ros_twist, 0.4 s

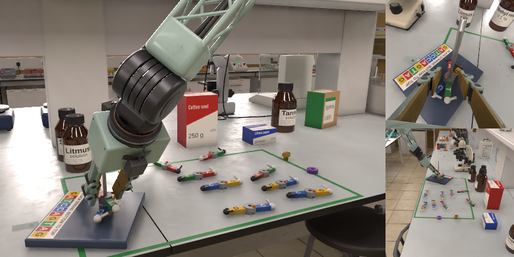R 960 -405 973, 11 -65 -75, -99 -16 0, 49. Base. Camera 1090 321 1296, -41 -88 -24, -91 42 1

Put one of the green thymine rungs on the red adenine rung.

twist: {linear: {x: -0.019, y: 0.056, z: 0.052}, angular: {x: 0.03, y: 0.06, z: 0.17}}
gripper: {position: 0.049}
cmd_vel: {linear: {x: 0.000, y: 0.000}, angular: {z: 0.000}}
